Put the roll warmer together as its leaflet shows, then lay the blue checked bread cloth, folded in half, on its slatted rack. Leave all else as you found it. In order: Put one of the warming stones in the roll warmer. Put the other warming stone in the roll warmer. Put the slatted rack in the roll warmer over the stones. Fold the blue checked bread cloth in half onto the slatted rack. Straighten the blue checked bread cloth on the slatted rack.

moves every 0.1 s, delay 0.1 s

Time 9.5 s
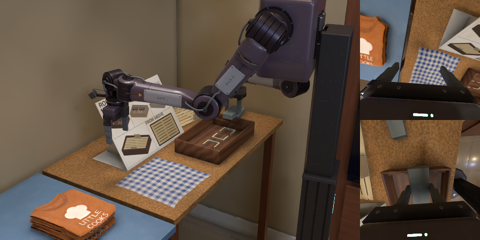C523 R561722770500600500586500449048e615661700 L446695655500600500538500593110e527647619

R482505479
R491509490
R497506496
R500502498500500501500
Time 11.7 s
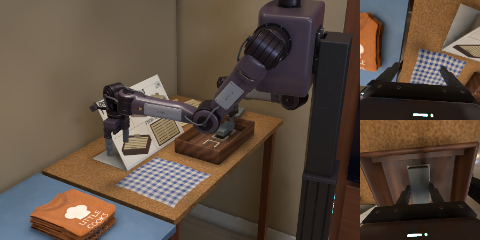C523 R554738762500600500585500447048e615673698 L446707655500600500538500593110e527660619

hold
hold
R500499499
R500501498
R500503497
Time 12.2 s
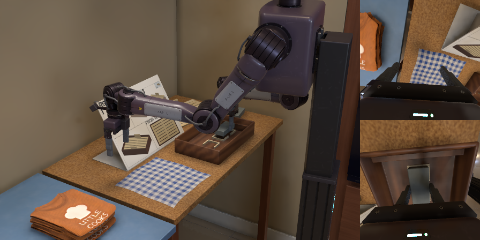C523 R554738762500600500585500447048e615673698 L446707655500600500538500593110e527659619

R500503497
R500503498500501500500
R500504499
R500504499500500500500
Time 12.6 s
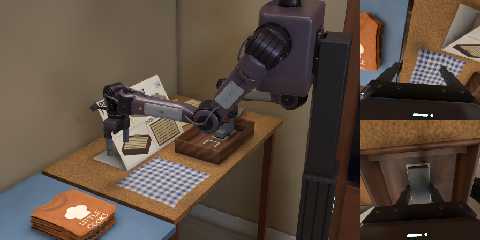C523 R553740761500600500585500447048e614673698 L446707655500600500538500593110e527659619

R501503499
R501503499
R501502499
R501498499
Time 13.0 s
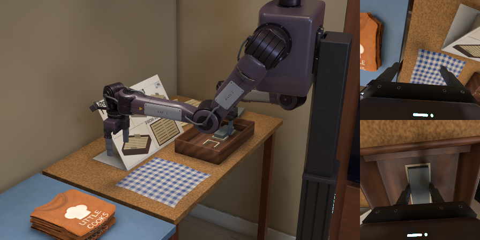C523 R553742761500600500585500447048e613673697 L446707655500600500538500593110e527659619

hold
hold
hold
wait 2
R501499500500500500518
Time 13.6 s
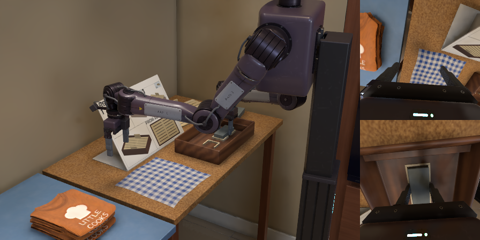C523 R553742761500600500585500447048e613673697 L446707655500600500538500593110e527659619

hold
hold
hold
hold
hold
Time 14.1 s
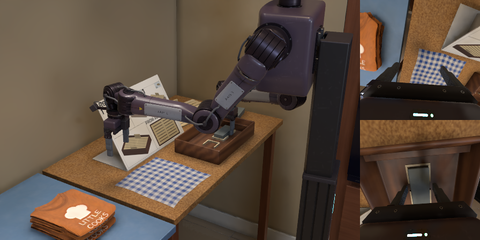C523 R553742761500600500585500447066e613673697 L446707654500600500538500593110e527659619

R500499499
R500490499
R501479500
R503468504
R505461510500499500500
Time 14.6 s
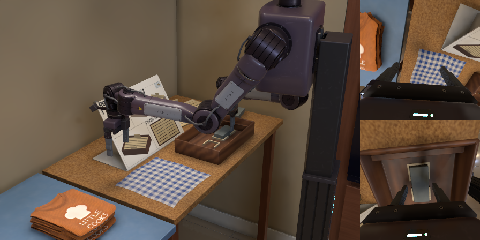C523 R553736762500600500585500447066e615673699 L446707654500600500538500593110e527659619

R510469523500498500500
R515484537500497500500
R517493544499496500500
R517497546499496500500
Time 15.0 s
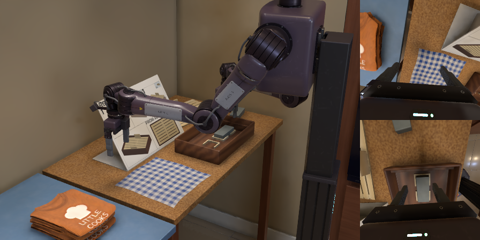C523 R557725772500600501586500449066e616673706 L446707654500600500538500593110e527659619

R518499546500497500500
R519499545501497500500
R519499545501496500500
R518499546501496500500
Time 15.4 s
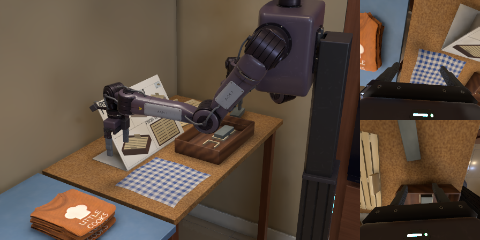C523 R566725795500600500589500455066e608673714 L446707655500600500538500593110e527659619

R518499546501497500500
R517499545500497500500
R515506539500497500500
R513515532501497500500
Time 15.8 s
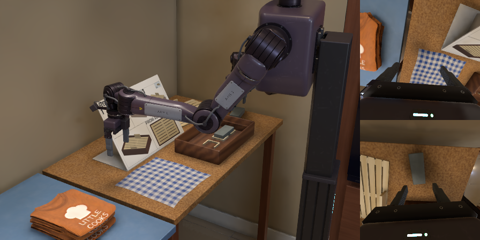C523 R573725816500600499591500459066e601669729 L446707655500600500538500593110e527659619

R509519519
R504518506
R501512499
R500504498
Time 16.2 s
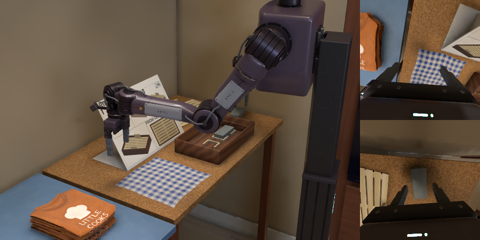C523 R576734823500600499592500461066e598666737 L446707655500600500538500593110e528659619

R500500498
hold
hold
R501499499
R501500499
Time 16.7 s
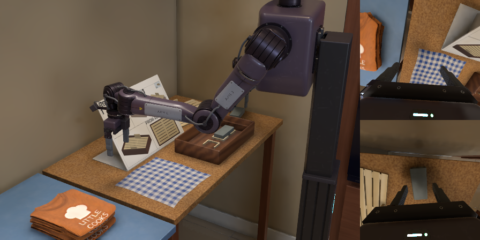C523 R576735823500600500592500461066e598666736 L446707655500600500538500593110e528659619

R499507497
R497517494500501500500
R497522494
R499520497
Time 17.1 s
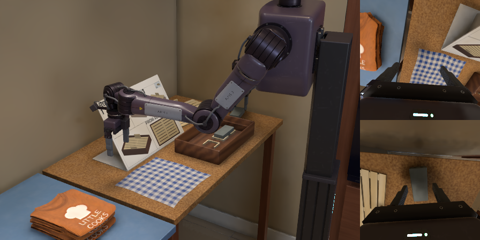C523 R575739822500600500592500461066e597666736 L446707655500600500538500593110e527659619

R501512499
hold
hold
R500498498500500500460
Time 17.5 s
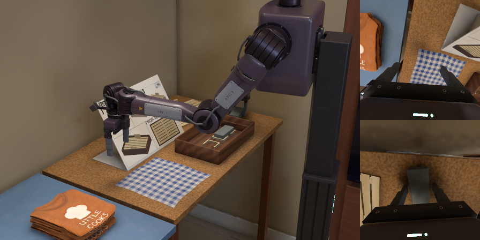C523 R575745822500600500592500460066e596665737 L446707655500600500538500593110e527659619

R500499498500500500460
R500499499501500500460
hold
R501498498
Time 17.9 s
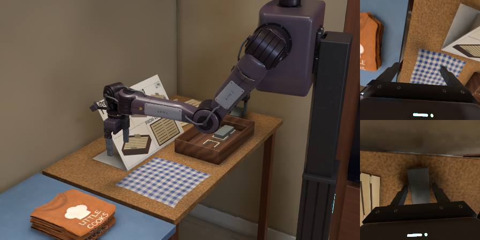C523 R575745822500600500592500460066e596665737 L446707655500600500538500593110e528659619

R501498498500500500460
R501499498500500500490
R501499499500500500490
R501499499500500500490
hold
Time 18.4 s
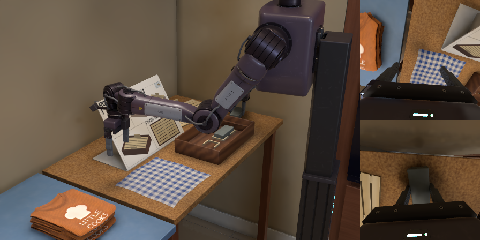C523 R575745822500600500592500460048e596665737 L446707655500600500538500593110e528659619

hold
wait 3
R501485499
R500470498
R499456497
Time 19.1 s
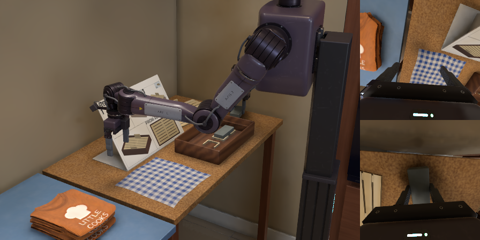C523 R575741822500600500592500460048e597666736 L446707655500600500538500593110e528659619

R497450491500501500500
R490459476
R483474461500502500500
R479488453
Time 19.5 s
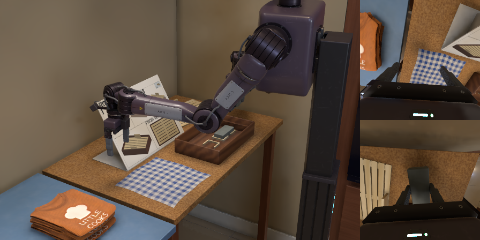C523 R572724815500600500591500459048e601668731 L446707655500600500538500593110e528659619

R477495450500502501500
R477498449499503501500
R478498449499503500500
R478498449500502500500
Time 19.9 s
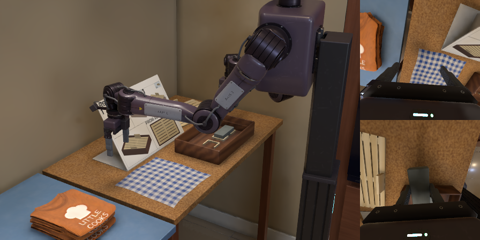C523 R562722793500600500590500455048e607672717 L446707655500600500538500593110e527659619

R478498449500502500500
R478498449500502500500
R478498450500502500500
R478499450499502500500
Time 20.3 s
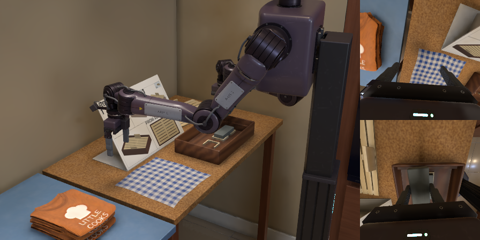C523 R552722770500600501588500453048e615673710 L446707655500600500538500593110e527659619

R478499450499502501500
R478498450500503501500
R478498450500503500500
R479500451500502500500
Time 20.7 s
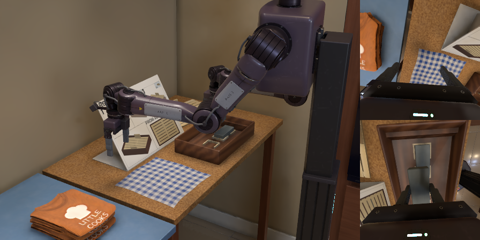C523 R543722751500600500586500449048e620672709 L446707655500600500538500593110e527659619

R479506453500502500500
R483520463
R489532476
R495531488
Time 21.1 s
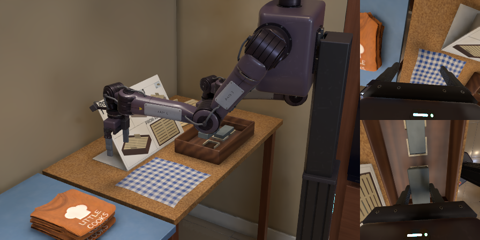C523 R534727731501600501585500447048e618673710 L446707654500600500538500593110e527659619

R500523496
R502512500500501501500
R501504501
hold
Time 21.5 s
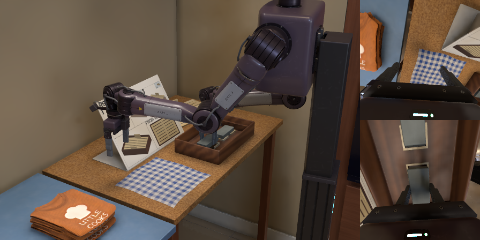C523 R533738728500600500584500446048e616673702 L446707654500600500538500593110e527659619

R501499500
hold
R501498500
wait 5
R501499501
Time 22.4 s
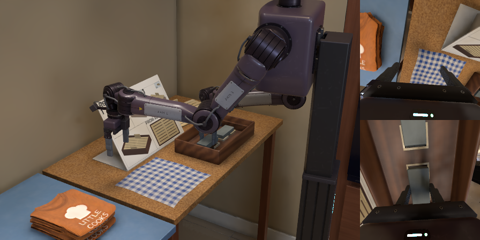C523 R533738728500600500584500446048e615673701 L446707654500600500538500593110e527659619

hold
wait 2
R501499500
R502502500
R501504500
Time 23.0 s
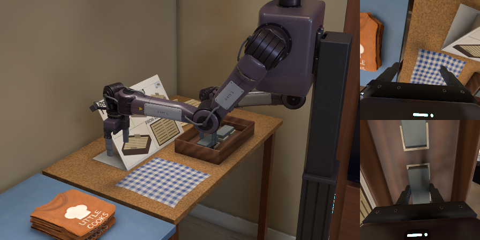C523 R533739729500600500584500446048e615673701 L446707654500600500538500593110e527659619

R501504499
R501503499500499500500
R501504500
R501505500
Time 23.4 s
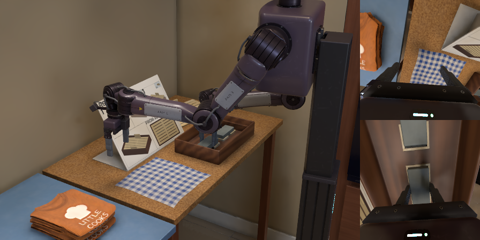C523 R533741729500600501585500447048e615673700 L446707654500600500538500593110e527659619

R501504500
hold
R501498500
hold
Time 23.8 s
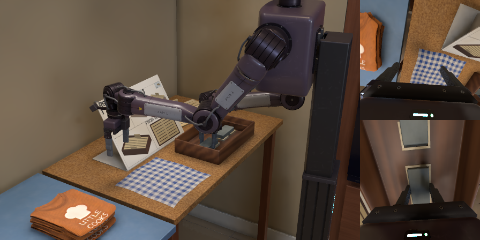C523 R533743729500600500585500447048e614673699 L446707654500600500538500593110e527659619

hold
hold
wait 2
R501498500500500500518
R501499500
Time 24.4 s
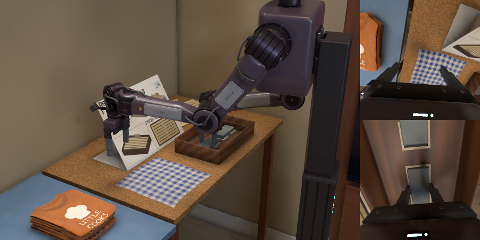C523 R533743729500600500585500447048e614673699 L446707654500600500538500593110e527659619

hold
hold
hold
R501493499
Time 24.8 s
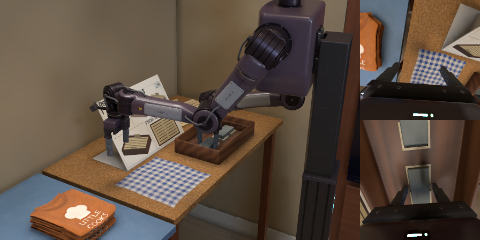C523 R533743729500600500585500447066e614673699 L446707654500600500538500593110e527659619

R501481500
R501468505
R501460511500501500496
R500466524500502500500
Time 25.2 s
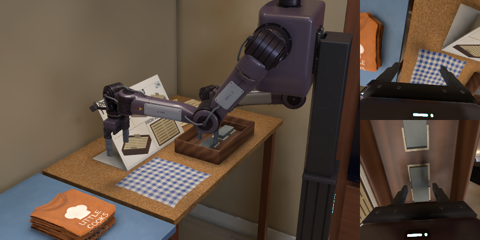C523 R533735730500600500585500447066e616673704 L446707654500600500538500593110e527659619

R499480539500503500492
R498492548499503500500
R497498550500503500497
R498499550500504500500
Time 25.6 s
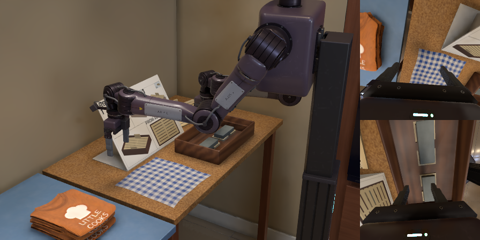C523 R532725745500600500583500444058e612673711 L446707654500600500538500593110e527659619

R499499551500504500496
R498499551501503500500
R498499551501503500497
R498499551501503500500
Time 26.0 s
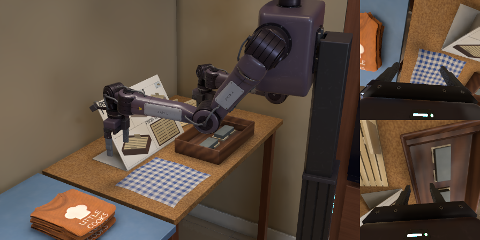C523 R530725768500600500580500439050e601672716 L446707654500600500538500593110e527659619

R498499551501503500496
R498498551500504500500
R499498550500504500497
R499499549501503500500
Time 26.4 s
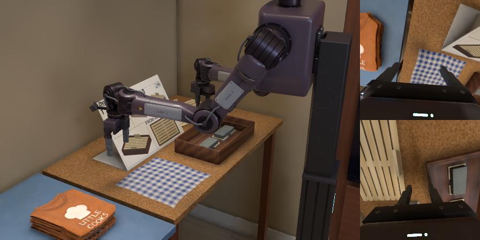C523 R529725791500600499576499435043e589667726 L446707655500600500538500593110e528659619

R498500547501503501500
R499504535
R500510517501501500500
R501510505
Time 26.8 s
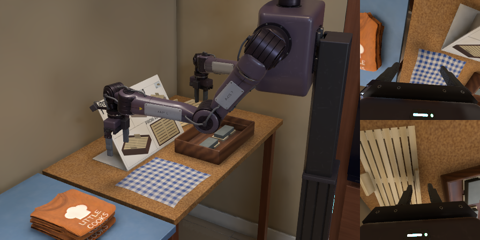C523 R528726811500600499573499432040e579658739 L446707655500600500538500593110e528660619

R501505500
hold
hold
R501499499
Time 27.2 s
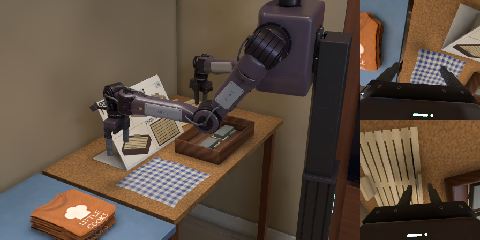C523 R528730813500600500573500432040e577657740 L446707655500600500538500593110e528660619

hold
hold
hold
hold
R501497498
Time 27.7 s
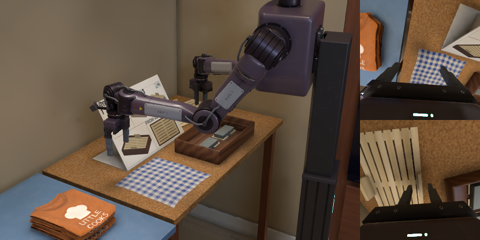C523 R528730813500600500573500432040e577657740 L446707655500600500538500593110e528660619

R501497497
hold
R501499498
hold
R500501498500500500490
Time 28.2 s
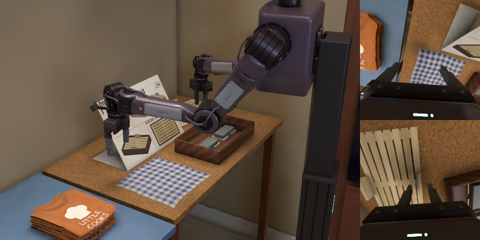C523 R528729813500600500573500432040e578657740 L446707655500600500538500593110e528660619

R499511495
R497520492
R498522493
R500518497
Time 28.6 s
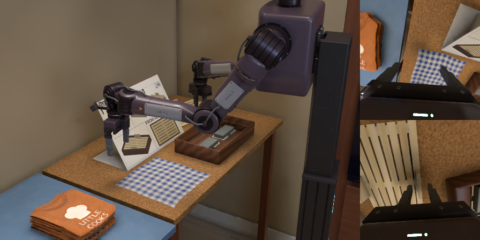C523 R527736811501600500573499432032e576656740 L446707655500600500538500593110e528660619

R501509499
hold
R501498498
R501499498500500500469
hold
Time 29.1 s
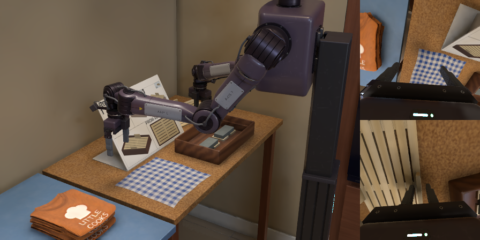C523 R527740811500600500573500432030e575655741 L446707655500600500538500593110e528660619

hold
R501498498
hold
hold
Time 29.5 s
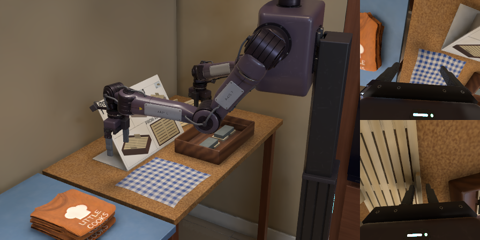C523 R527740811500600500573499432030e575655741 L446707655500600500538500593110e528660619

hold
hold
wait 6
R502485497
R502471497
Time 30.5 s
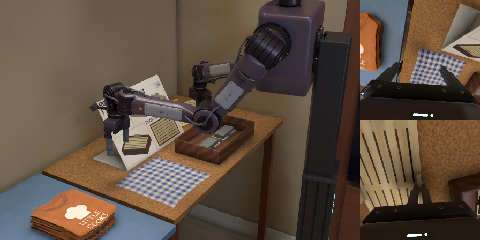C523 R527740811500600500573500432009e575655741 L446707655500600500538500593110e528660619

R502457499
R507451496
R520459486
R533473477
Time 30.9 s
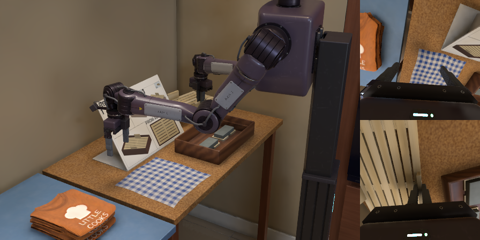C523 R528724810501600499573499432009e580659738 L446707655500600500538500593110e528660619

R542487471
R545495470
R546498469
R545498469
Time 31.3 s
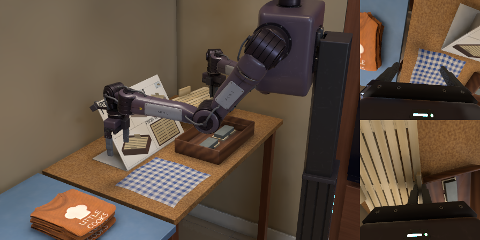C523 R543718800500600500573499432009e598669728 L446707655500600500538500593110e528660619

R542499465e536508465
R537499461501499500500e535505462
R527499454501497500500e534501464
R515498449500496501500e532497468
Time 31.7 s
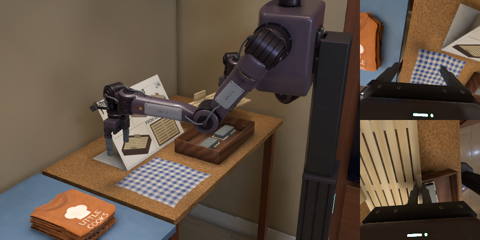C523 R563718784501600500574499432009e615673713 L446707655500600500538500593110e527659619

R505498447500495501500e530494474
R498499446500494500500e530492480
R494499446500494500500
R494499447500494501500
